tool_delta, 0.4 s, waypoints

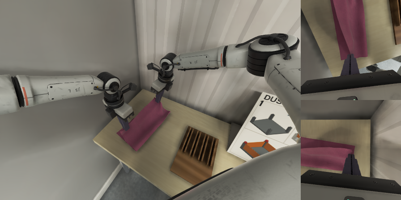R 45 509 493, -13 99 11, 65 0 76, 2. L -116 505 309, 8 100 -2, 76 -8 -65, 2. Base. Head -22 46. Camera 583, 0 72 69, 100 0 0

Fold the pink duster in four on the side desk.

R508501529500501502498 L500475529499500502498 B500500500 E499500
